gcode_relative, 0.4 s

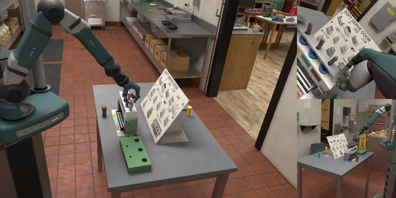R 241 501 1055, 0 0 -100, 37 93 0, 19, tips 15 21 124, 16 67 125, 6 43 74. Base. Camera 1001 -363 1714, -53 70 -49, 77 63 7

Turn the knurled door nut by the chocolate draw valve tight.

G91 G1 X0.0 Y0.0 Z0.0 A0.0 B0.0 C0.0 S0.1
M100 (thumb) 0.0 9.7 -1.7
M100 (index) 1.0 -9.3 -2.6
M100 (middle) 0.3 -0.1 -3.5
